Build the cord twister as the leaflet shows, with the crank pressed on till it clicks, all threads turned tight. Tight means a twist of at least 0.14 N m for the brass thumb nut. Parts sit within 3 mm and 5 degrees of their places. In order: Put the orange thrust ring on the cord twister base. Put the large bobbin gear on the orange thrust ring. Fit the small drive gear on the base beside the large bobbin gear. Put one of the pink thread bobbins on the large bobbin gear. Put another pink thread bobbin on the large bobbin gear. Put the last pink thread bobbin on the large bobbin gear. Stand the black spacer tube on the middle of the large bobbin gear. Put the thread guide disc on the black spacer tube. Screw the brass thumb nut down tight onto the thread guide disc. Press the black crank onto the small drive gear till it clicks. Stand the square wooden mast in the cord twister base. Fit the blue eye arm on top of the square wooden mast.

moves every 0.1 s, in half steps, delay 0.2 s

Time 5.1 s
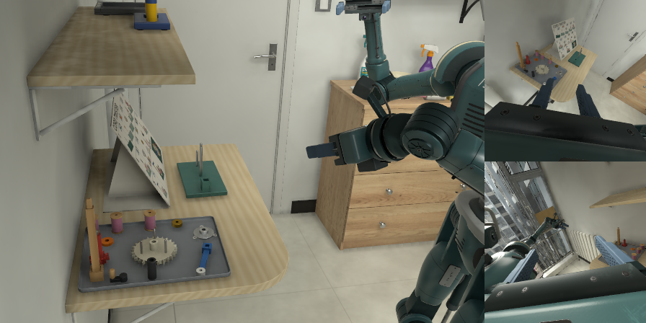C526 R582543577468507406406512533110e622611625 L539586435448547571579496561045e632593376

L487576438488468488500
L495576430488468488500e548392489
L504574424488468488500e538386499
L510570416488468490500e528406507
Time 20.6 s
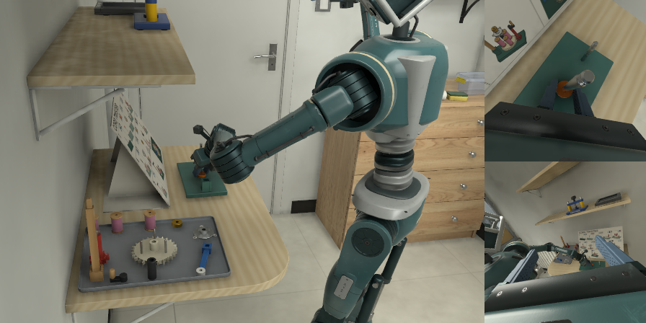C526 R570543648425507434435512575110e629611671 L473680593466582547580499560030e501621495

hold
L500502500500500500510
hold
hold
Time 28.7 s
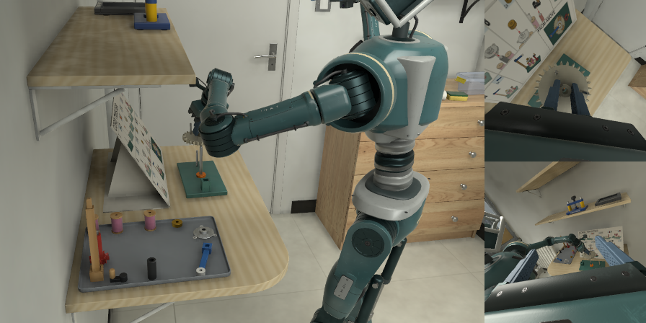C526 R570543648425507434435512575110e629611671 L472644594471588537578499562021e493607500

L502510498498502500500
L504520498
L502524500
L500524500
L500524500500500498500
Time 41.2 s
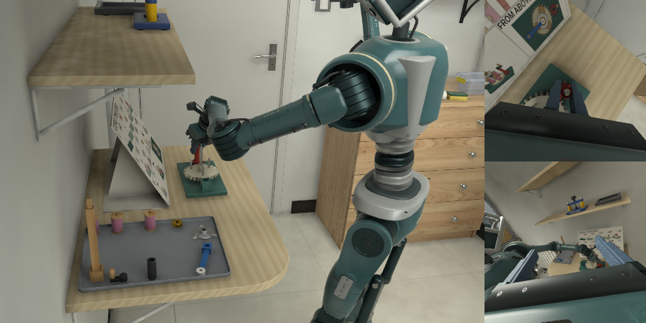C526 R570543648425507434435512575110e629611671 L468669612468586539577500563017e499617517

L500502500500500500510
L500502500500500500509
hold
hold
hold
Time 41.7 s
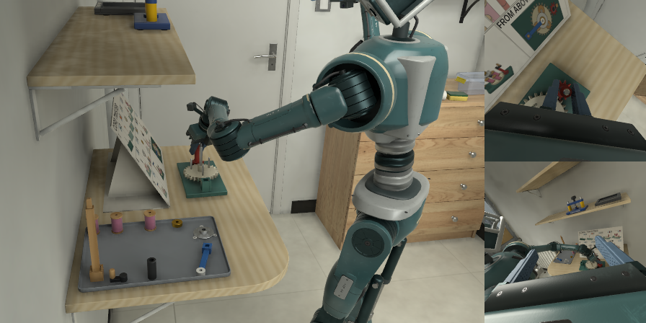C526 R570543648425507434435512575110e629611671 L468669612468586539577500563026e499617517

hold
L504480494e492486493
L509456489
L513428481
L516410469
L519398457500498500500
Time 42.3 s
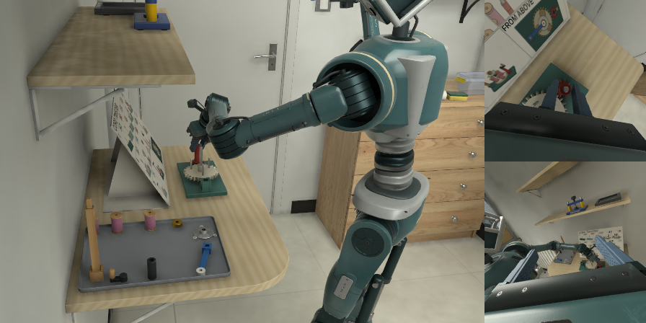C526 R570543648425507434435512575110e629611671 L469663610468586539577500563026e497614514

L520404445500496500500
L519416429500492500500
L516434413500490500519
L513462401500488500500
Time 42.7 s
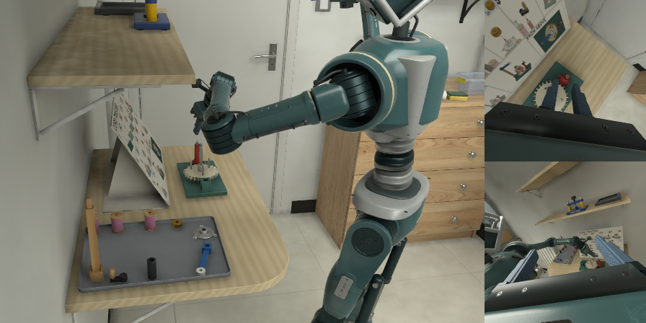C526 R570543648425507434435512575110e629611671 L473645602468586539577500564026e494608507

L508488390500488500500
L502512386500486500500
L498526388502484500500
L490536389502484502500
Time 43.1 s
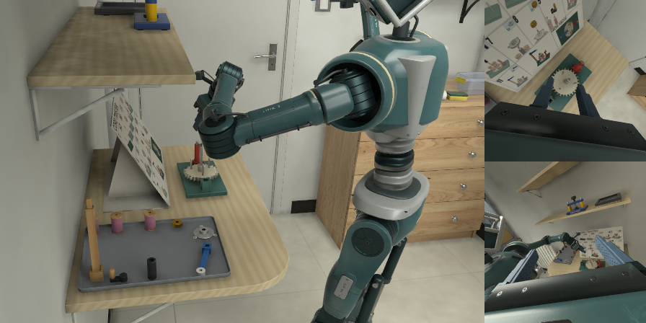C526 R570543648425507434435512575110e629611671 L476636579463586536571500571045e495604483

L482536392500486502500
L472536394500484500500
L461536397500484500500
L451536402502484502500
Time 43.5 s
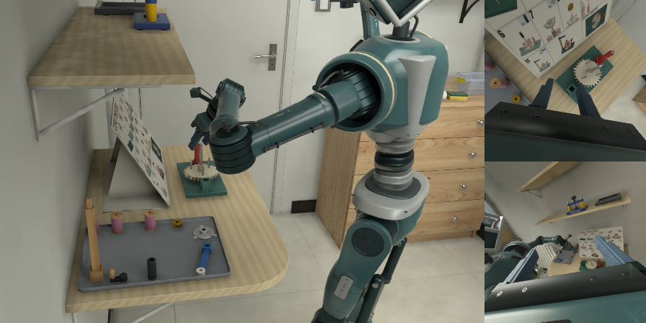C526 R570543648425507434435512575110e629611671 L473643556458585533562500578045e504599461

L442536408502484502500
L434538411500484502500
L430538415500484502500
L432542419502484502500
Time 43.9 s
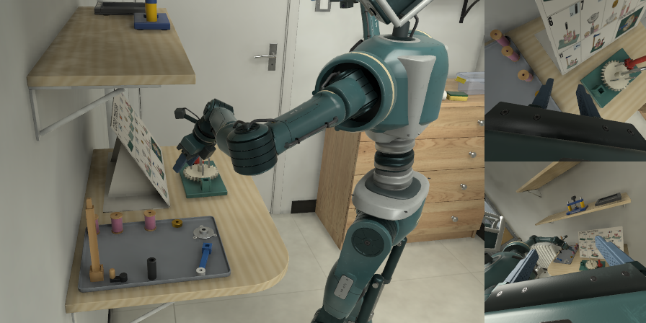C526 R570543648425507434435512575110e629611671 L462650536454584529552500585045e512592449

L439546425502484502500
L460548449
L480544476500496500500
L494528494
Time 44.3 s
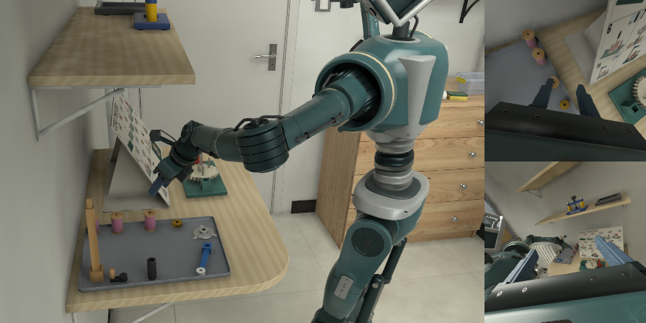C526 R570543648425507434435512575110e629611671 L449660519450583524542499591045e515590447

hold
hold
hold
hold
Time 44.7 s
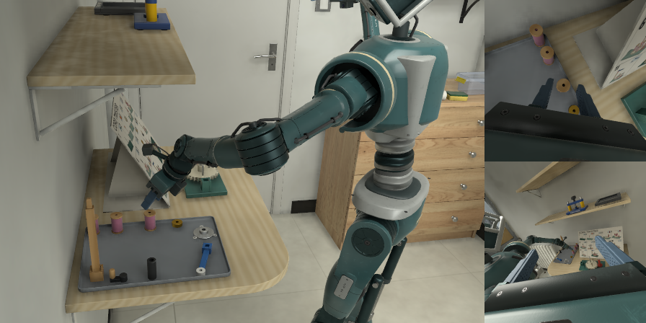C526 R570543648425507434435512575110e629611671 L447664518450583524541499591045e514591447

L494514504
L487530507500498500500e487516515
L485544507
L488546505
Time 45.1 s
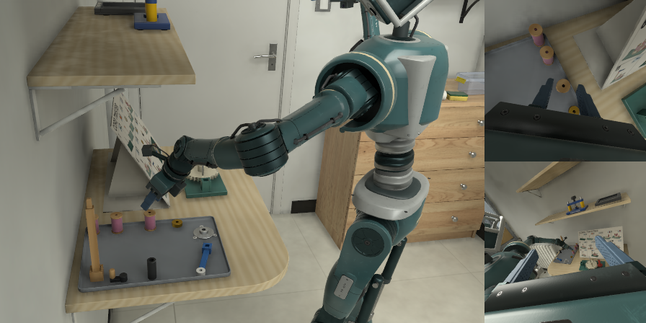C526 R570543648425507434435512575110e629611671 L446668518450583523541499591045e513593449

L496540502
L498524500
L498510500
L500504500
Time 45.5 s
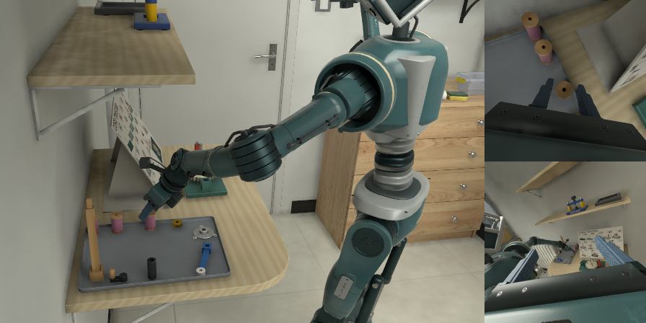C526 R570543648425507434435512575110e629611671 L444675519449583523540499591045e512597451

hold
L500500500500500500460
L500500500500500500460
L500500500500500500460
L500500500500500500464
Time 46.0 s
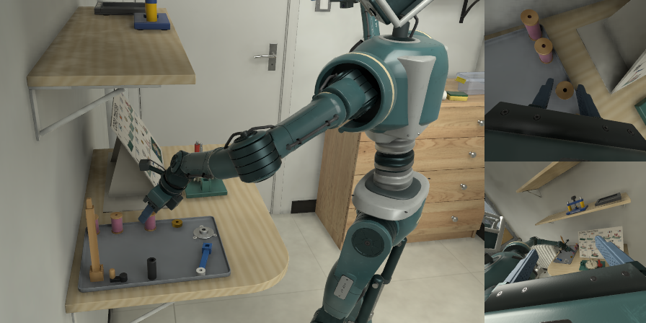C526 R570543648425507434435512575110e629611671 L444676519449583523540499591041e512598452

hold
hold
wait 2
L502480502
L505462508500502500500
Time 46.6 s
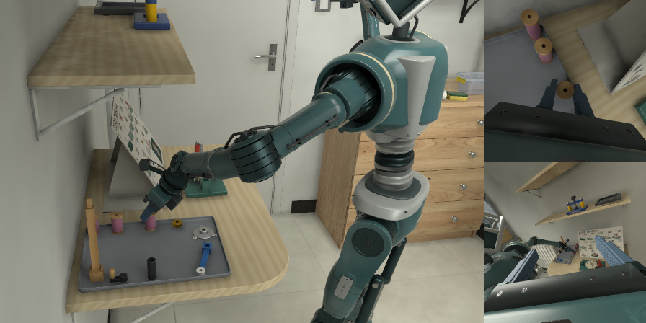C526 R570543648425507434435512575110e629611671 L444676519449583523540499591031e512598452

L516452535500508500500
L529454566500514500500
L540462589500518500500
L545474597500520500500
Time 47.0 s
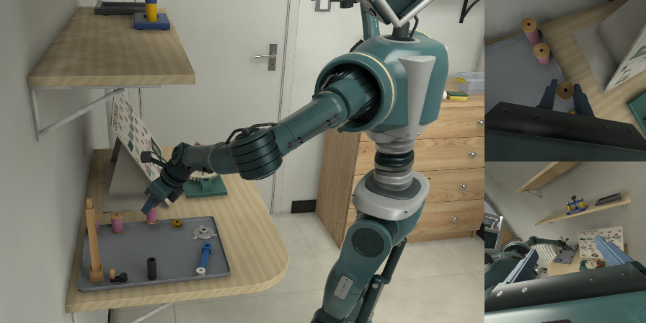C526 R570543648425507434435512575110e629611671 L447668524450583525544499590031e511596452

L545480603500520500500
L547482602500520500500e470526550
L547482602500520500500
L547482602500522500500
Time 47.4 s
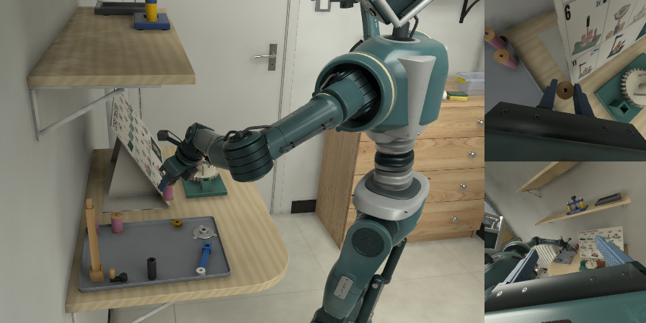C526 R570543648425507434435512575110e629611671 L456663545454583532556499583031e506602460

L547482602502522500500
L547480600502520500500
L545480599500520500500
L543484593500520500500
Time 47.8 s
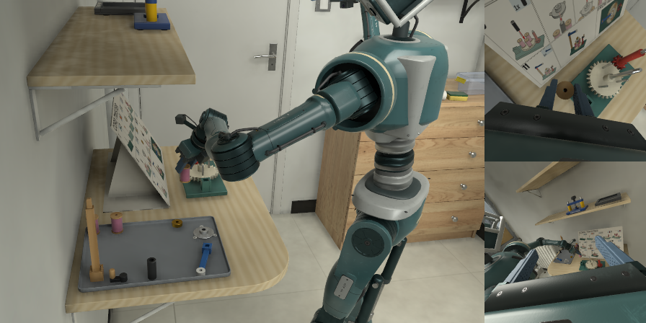C526 R570543648425507434435512575110e629611671 L466659566460583539569499573031e500608473

L535486575500516500500
L524490552500510500500
L512496525
hold
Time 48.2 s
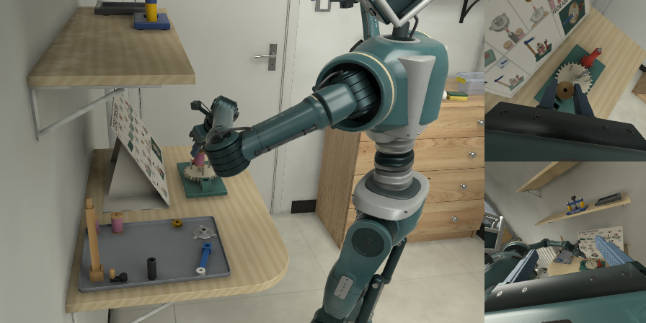C526 R570543648425507434435512575110e629611671 L474656582465583543577500564031e498611484

hold
hold
hold
L500508498502500498500
L498518498e500498494
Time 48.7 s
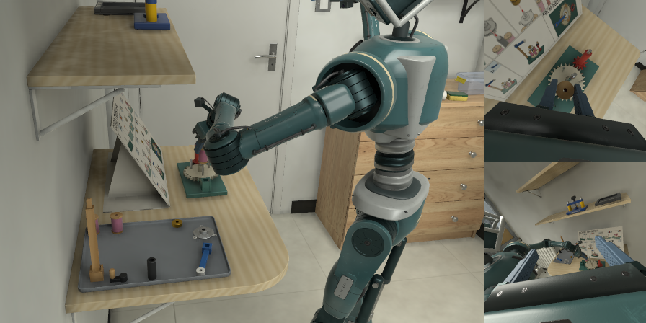C526 R570543648425507434435512575110e629611671 L475655586465583543578500563031e497612487

L498524498
L500526498500502500500
L502536500
L500544500500500500500
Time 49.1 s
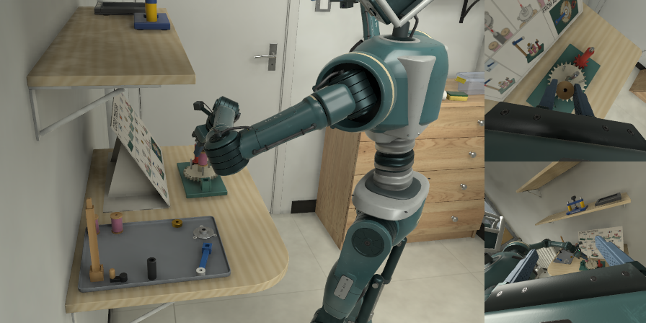C526 R570543648425507434435512575110e629611671 L475658585466583544578498563031e497612486

L500538500
L500524500
hold
hold
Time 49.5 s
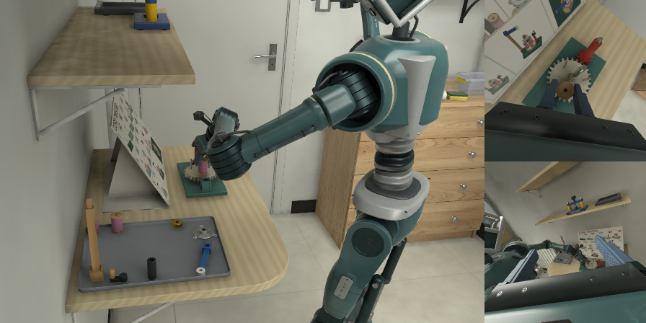C526 R570543648425507434435512575110e629611671 L475667585466583544578498562031e499616487

hold
L500500500500500500510
hold
hold
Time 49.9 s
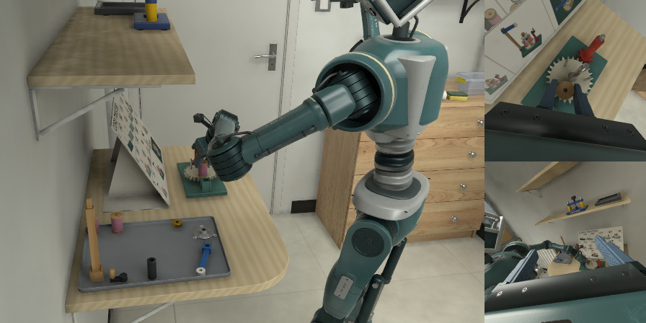C526 R570543648425507434435512575110e629611671 L475668585466583544578498562032e499616487

hold
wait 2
L509484491
L516466477
L521444457500498500500
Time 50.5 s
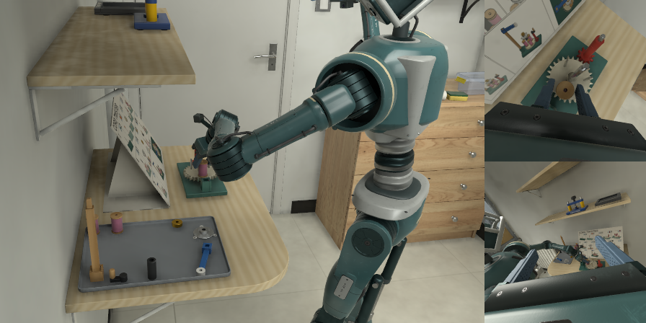C526 R570543648425507434435512575110e629611671 L475667585466583544578498562041e499615486

L520432441500496500500
L503436424498492498500
L478448410498488498504
L453474406498484498500
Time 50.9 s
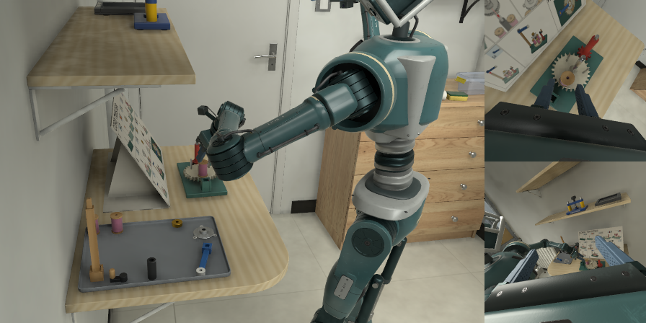C526 R570543648425507434435512575110e629611671 L479655575465583544577499564041e500608474

L436496409498480498500
L426510414498478498500
L422514418498480498500e519468461
L422516418496480498500
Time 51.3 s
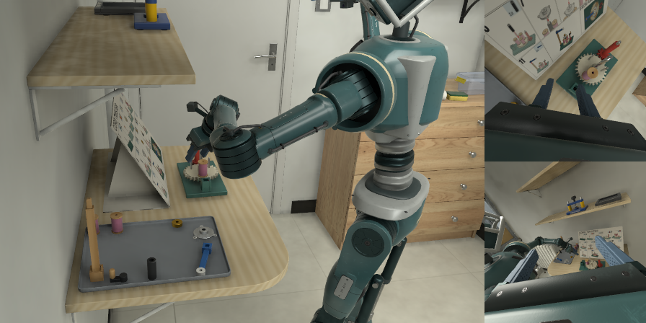C526 R570543648425507434435512575110e629611671 L471650558462584539570498572045e504601463

L420514416498480498500
L422516416498480498500
L422514416498478498500
L424516418496478498500
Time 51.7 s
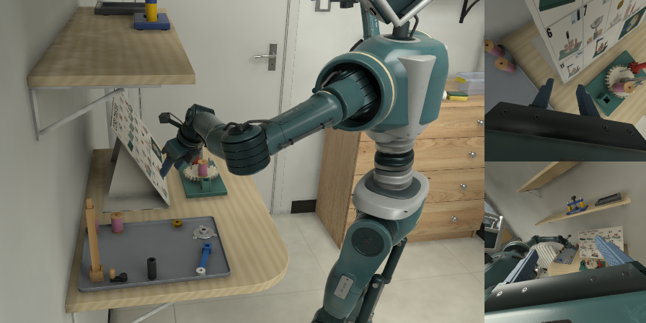C526 R570543648425507434435512575110e629611671 L452654538458585531557498582045e508595455

L422518418496480500500
L424522420498480500500
L429528429498482498500
L449536456498488498500
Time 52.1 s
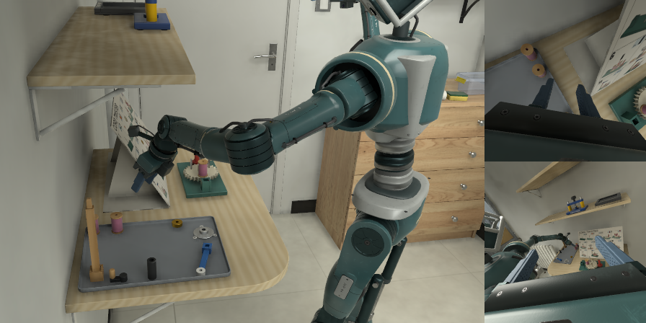C526 R570543648425507434435512575110e629611671 L436657521455586523543499590045e509595454

L471538484
L488526497500498502500
L496508500
hold
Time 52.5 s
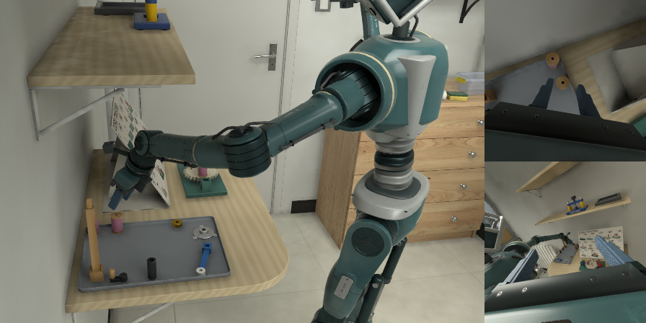C526 R570543648425507434435512575110e629611671 L426665513455587519537499593045e507598457

hold
hold
L494514504
L488528505
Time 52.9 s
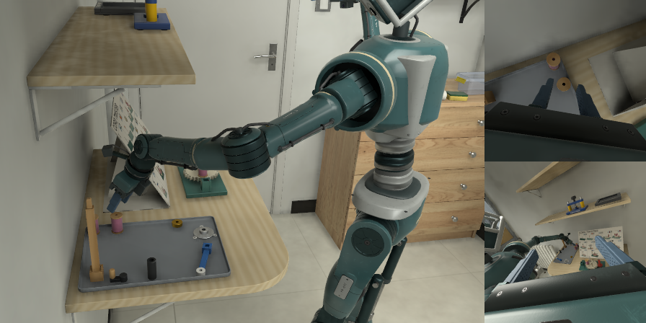C526 R570543648425507434435512575110e629611671 L426665513454587519536499593045e507598457

L486542505
L488546503e488516521
L494538502
L498522502
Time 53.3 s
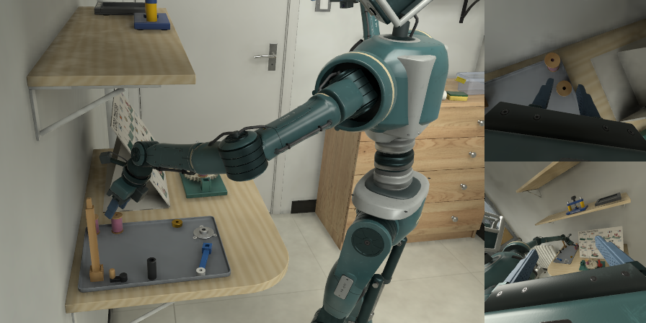C526 R570543648425507434435512575110e629611671 L423673514454587519536499593045e505602461

L500512502
hold
hold
L502500498500500500460
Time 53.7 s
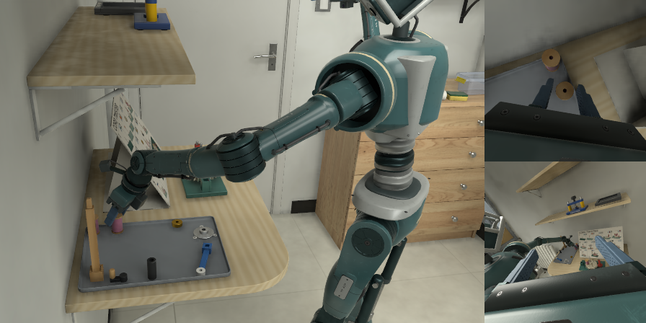C526 R570543648425507434435512575110e629611671 L423676514454587519536499593045e505603462

L502500498500500500460
L500500500500500500461
hold
hold
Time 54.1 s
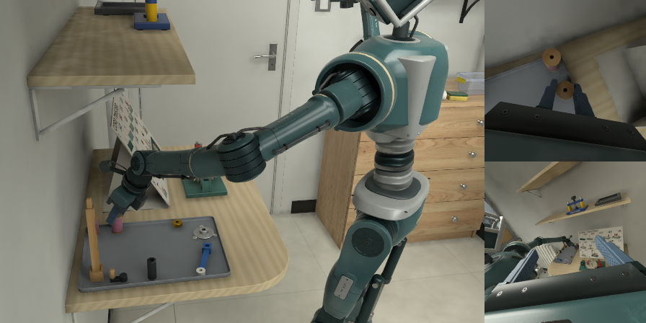C526 R570543648425507434435512575110e629611671 L423676514454587519536499593030e505603462

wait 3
L504480498
L514460503
L536448525500502500500
L561452548500504500500
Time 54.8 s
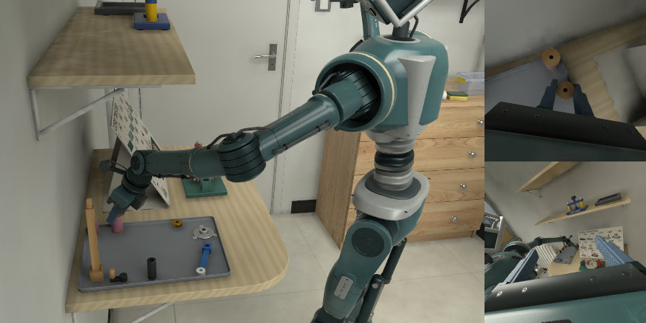C526 R570543648425507434435512575110e629611671 L423675514454587519536499593030e505602461

L575462568500506500500
L581474576500506500500
L580480580500506498500
L576480582500506498500
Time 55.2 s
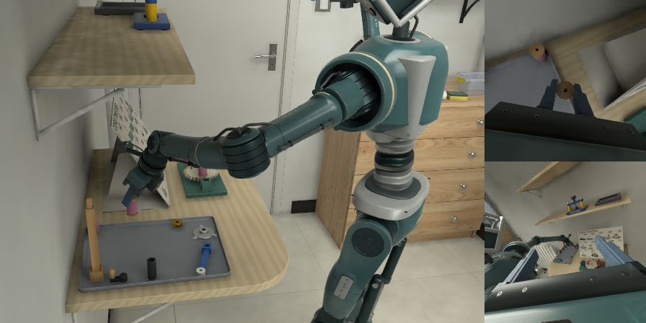C526 R570543648425507434435512575110e629611671 L437664525454587520539499592030e507598457

L570478587500506500500
L563478593500506500500
L555478598500506498500e472524558
L547478604500506498500e467522572
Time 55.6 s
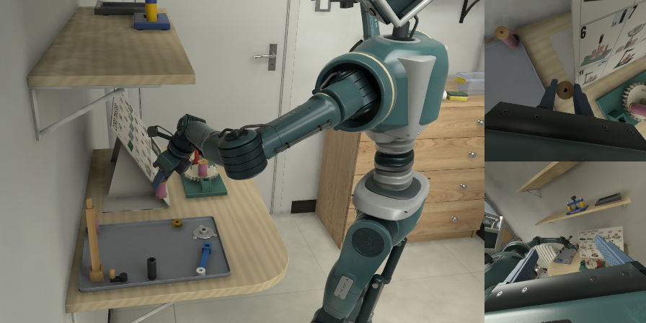C526 R570543648425507434435512575110e629611671 L451661540455587521542500591030e505601461

L534476609500508500500
L526478610500508500500
L516478609500506500500
L512480611500506500500
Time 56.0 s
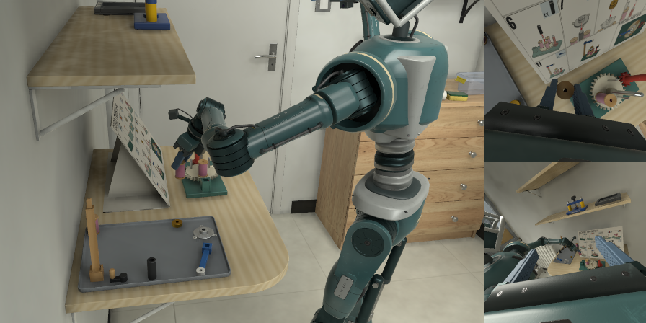C526 R570543648425507434435512575110e629611671 L461655564457587524547500588030e497608480

L508484611502506500500
L508492605502506500500
L507512571
L503528536
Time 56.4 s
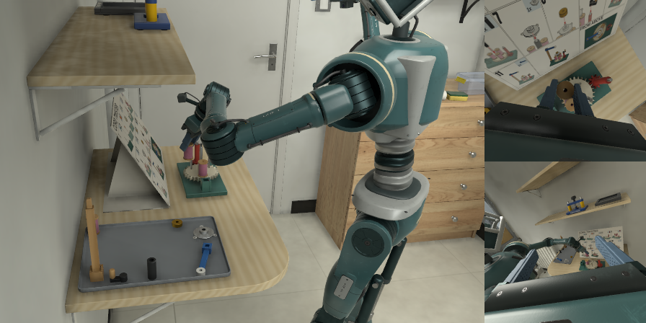C526 R570543648425507434435512575110e629611671 L464652588458587526551499586030e494610502

L501526510
L500510502500502500500
hold
hold
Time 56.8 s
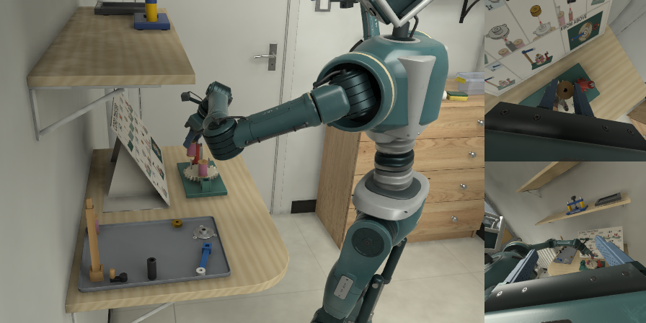C526 R570543648425507434435512575110e629611671 L465656595458587526552499585030e495612506

hold
L498508498
L498518498
L500524498
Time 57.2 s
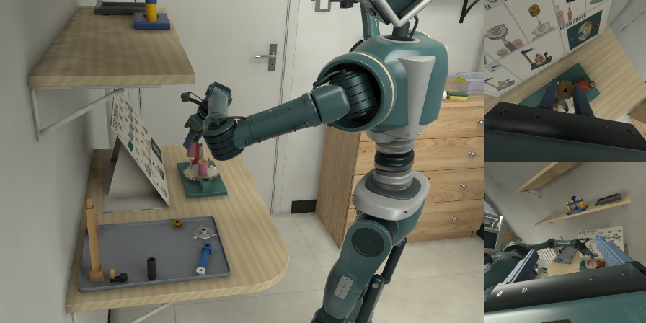C526 R570543648425507434435512575110e629611671 L464656595459587527553499585030e495612506

L500526500
L502536500
L502544500
L500536500
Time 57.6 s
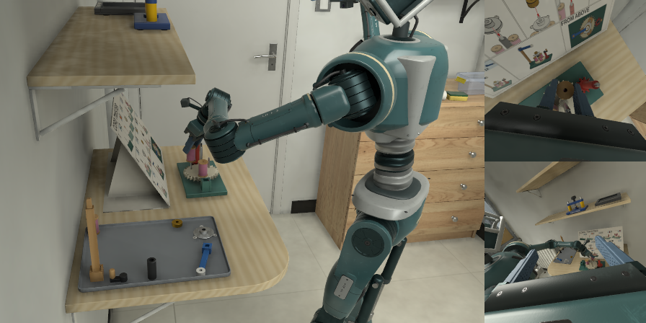C526 R570543648425507434435512575110e629611671 L464662595459587526553499585030e496615506

L500522500
L500510500
hold
hold
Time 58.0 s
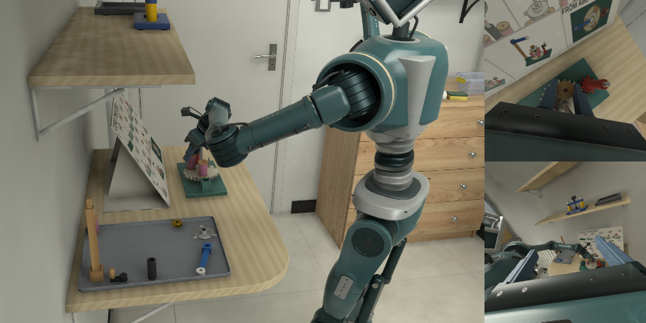C526 R570543648425507434435512575110e629611671 L464668595459587526553499585030e497617506

hold
L500500500500500500510
hold
hold
hold
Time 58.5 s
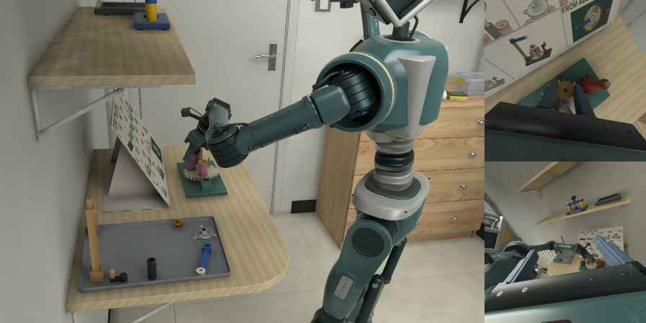C526 R570543648425507434435512575110e629611671 L464668595459587526553499585040e497617506

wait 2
L500482500
L498460496
L495434484
L492422465500498500500
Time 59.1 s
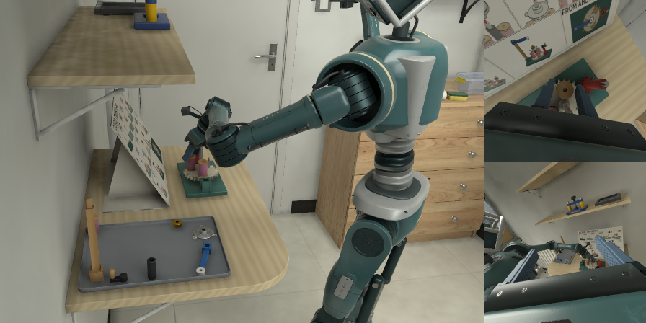C526 R570543648425507434435512575110e629611671 L464665595459587526553499585040e497616506

L488432439502496502500
L484456415502496504505e496470417
L481482400
L479500398502498502500
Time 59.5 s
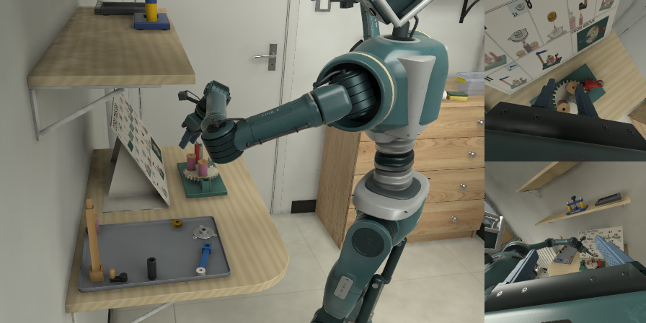C526 R570543648425507434435512575110e629611671 L463651585457586527551499586040e495611499

L477510396502496502500
L471512398502496504500
L465512401
L459512403500498502500
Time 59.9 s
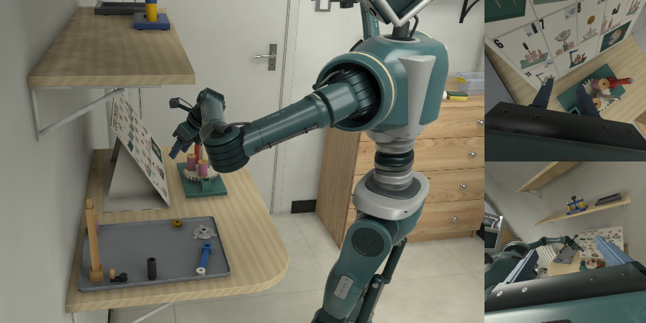C526 R570543648425507434435512575110e629611671 L457651561454585527549499587045e499605473

L449512406502496504500
L442512412502496504500
L436510415502496504500
L430510419
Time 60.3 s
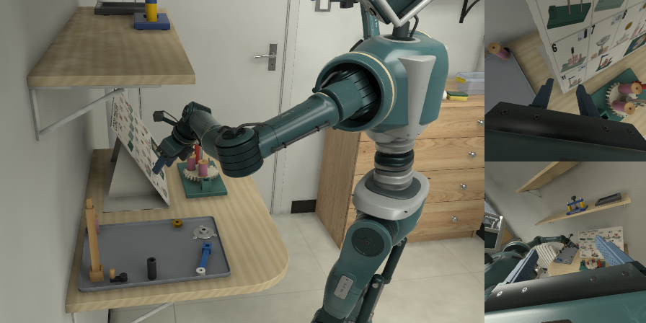C526 R570543648425507434435512575110e629611671 L447654541451583527547499588045e505599460

L427510425502498502500
L423510426502496504500
L421510426
L421512428500496504500e494496506
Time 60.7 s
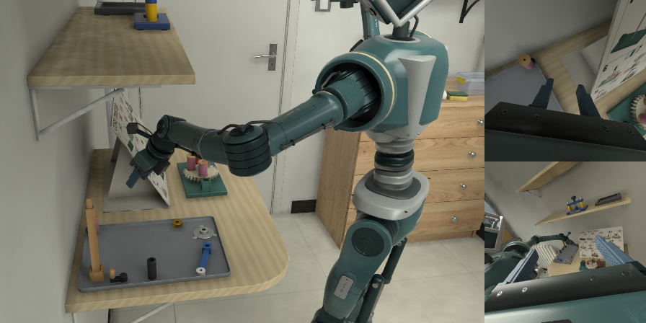C526 R570543648425507434435512575110e629611671 L434655527449582527546499589045e508596456

L422518436
L428524445502498504500
L450532466
L473536484
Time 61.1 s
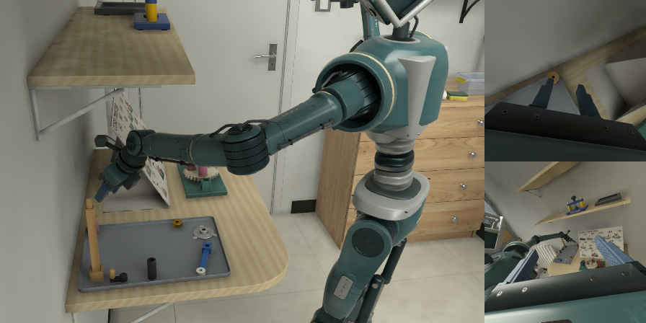C526 R570543648425507434435512575110e629611671 L417658512447580526544499590045e507596457

L490524499
hold
hold
hold
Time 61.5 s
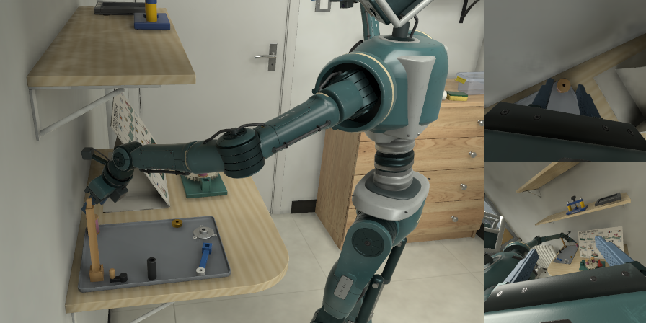C526 R570543648425507434435512575110e629611671 L411664509446580527543499590045e505600461

hold
L494514504
L487530507
L485546509
L487550507500498500500
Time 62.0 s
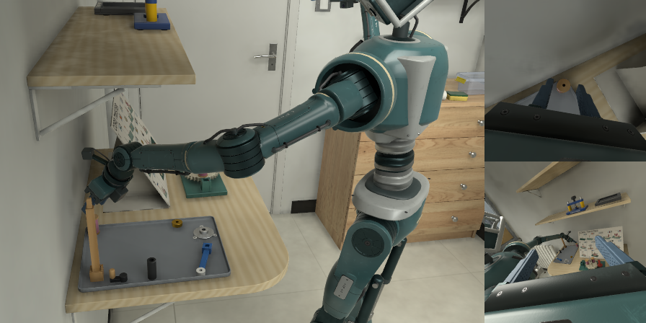C526 R570543648425507434435512575110e629611671 L410666510446580527543499590045e504602463

L494538504
L498522500500500500500
L500512500
hold
